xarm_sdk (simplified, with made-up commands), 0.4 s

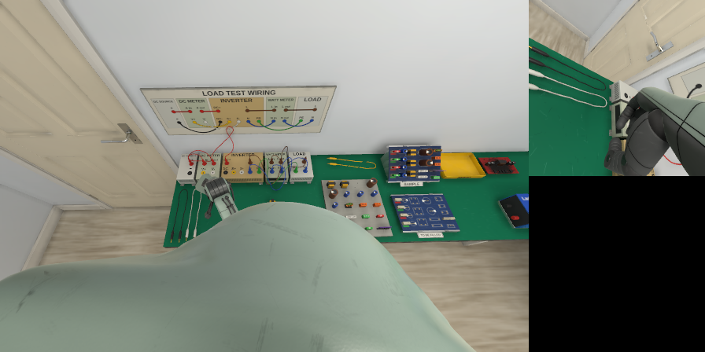R 408 333 135, 25 -15 -96, 28 96 -7, 9, tips 22 36 128, 24 76 131, 8 52 90, -14 48 80. Base. Head 15 61. Camera 93 17 1002, 46 12 -88, 26 -97 0
arm.set_servo_cartesian([408.4, 332.7, 134.6, -175.5, 16.2, 164.8])
arm.set_gripper_position(67)
arm.move_thumb(22.5, 36.0, 128.5)
arm.move_index(23.6, 76.1, 130.9)
arm.move_middle(8.0, 52.3, 89.7)
arm.move_ring(-13.6, 48.2, 79.6)
base.move(0.0, 0.0, 0.0)
head.move(15.1, 61.4)

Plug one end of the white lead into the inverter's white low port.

arm.set_servo_cartesian([358.7, 357.2, 113.6, -178.4, -0.7, 168.0])
arm.set_gripper_position(66)
arm.move_thumb(22.6, 36.1, 128.5)
arm.move_index(23.6, 76.3, 130.4)
arm.move_middle(7.9, 52.3, 89.5)
arm.move_ring(-13.6, 48.2, 79.8)
head.move(15.2, 61.4)
